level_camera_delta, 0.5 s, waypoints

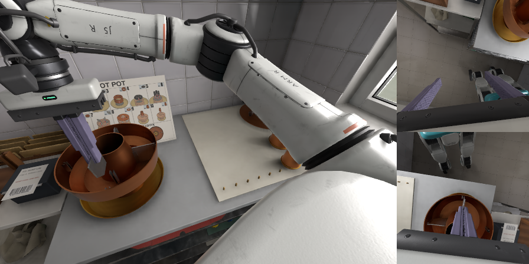R -241 267 231, 3 100 -9, -95 0 -31, 2. L -390 238 -68, 0 100 0, 77 0 64, 128. Base. Head -40 40. Camera 1367, 0 64 77, 100 0 0

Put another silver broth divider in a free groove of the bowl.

R501541501499499499498 L500500500 B500500500
